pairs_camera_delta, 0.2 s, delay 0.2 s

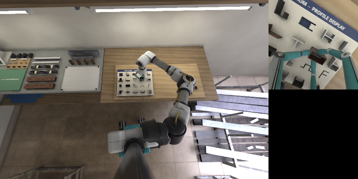R 68 -113 1183, 1 37 93, 100 -3 0, 25, tips 0 -17 199, 17 10 199, -17 10 199. Base. Camera 1975, 0 -36 -93

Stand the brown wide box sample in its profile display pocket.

position x=-1 y=+2 z=+3 rotation rx=+0.2 ry=-0.1 rz=+0.0 grip=-15 thumb thumb_x=+0 thumb_y=+1 thumb_z=+0 index index_x=-7 index_y=-1 index_z=-2 middle middle_x=+7 middle_y=-1 middle_z=-1 | base forward=+0 left=+0 turn_left=+0.0
